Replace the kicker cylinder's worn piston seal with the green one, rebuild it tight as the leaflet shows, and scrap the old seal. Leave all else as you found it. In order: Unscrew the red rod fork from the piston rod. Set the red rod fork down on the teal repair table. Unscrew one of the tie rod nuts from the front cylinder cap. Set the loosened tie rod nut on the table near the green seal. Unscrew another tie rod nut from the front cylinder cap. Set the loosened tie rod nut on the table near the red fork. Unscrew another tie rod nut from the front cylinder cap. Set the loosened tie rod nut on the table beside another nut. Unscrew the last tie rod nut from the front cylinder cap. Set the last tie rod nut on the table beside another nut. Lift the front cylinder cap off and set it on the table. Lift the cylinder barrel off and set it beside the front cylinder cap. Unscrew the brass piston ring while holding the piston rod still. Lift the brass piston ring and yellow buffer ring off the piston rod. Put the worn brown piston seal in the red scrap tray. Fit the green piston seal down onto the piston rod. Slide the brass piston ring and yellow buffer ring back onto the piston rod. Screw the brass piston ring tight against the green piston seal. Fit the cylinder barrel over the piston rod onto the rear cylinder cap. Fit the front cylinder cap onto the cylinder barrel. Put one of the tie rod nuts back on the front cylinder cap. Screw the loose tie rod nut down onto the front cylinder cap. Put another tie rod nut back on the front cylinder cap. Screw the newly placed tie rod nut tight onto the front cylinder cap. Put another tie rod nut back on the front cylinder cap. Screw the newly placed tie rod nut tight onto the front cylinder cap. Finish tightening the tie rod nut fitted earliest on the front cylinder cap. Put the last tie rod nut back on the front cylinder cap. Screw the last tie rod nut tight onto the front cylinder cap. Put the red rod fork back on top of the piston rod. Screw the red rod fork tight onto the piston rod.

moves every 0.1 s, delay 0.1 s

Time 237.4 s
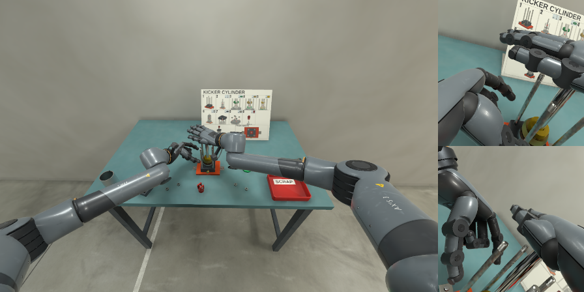C541 R482624389469590532437456564028t558603574i533642597m506653601r478644597e581576304 L470631384579557522529497404042t516494624i527414625m506456575r487460566e396596270 E500542

L491507503504496494500
hold
hold
hold
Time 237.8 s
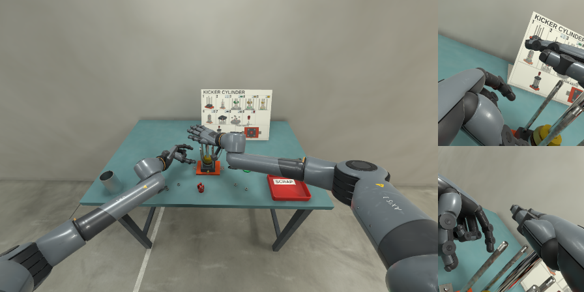C541 R482624389469590532437456564028t558603574i533642597m506653601r478644597e581576304 L467633384582550529533500406042t516494624i527414625m506456575r487460566e398600267 E500542

Lt501500500
Lt516493501i501490499m500500505r500500502
Lt544469494i503474494m500489531r500501516
Lt555444478i505457483m500446550r499475546
Lt538427460i504460479m500403528r494424546
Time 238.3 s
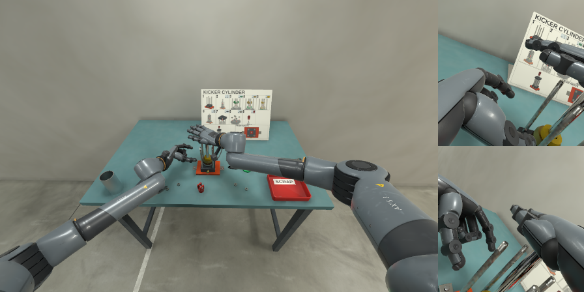C541 R482624389469590532437456564028t558603574i533642597m506653601r478644597e581576304 L467633384582550529533500406037t547478623i529396622m506453595r487461577e398600266 E500542

Lt501431455i503471479m500403494r492403517
Lt484456470r492420483
Lt486482489i500496496m500488492r497471486
Lt492497501i499507508m500506505r499494494
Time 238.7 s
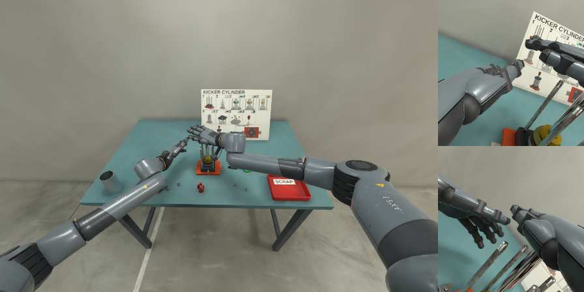C541 R482624389469590532437456564028t558603574i533642597m506653601r478644597e581576304 L467633384582550529533500406030t565402576i533360599m506350605r479363604e398600266 E500542

Lt495512509i496537525m500544520r502519511
Lt488526512i493569528m500586501r506567512
Lt478539508i492580515m500591466r508592479
Lt468543498i495554501m500558454r506573456
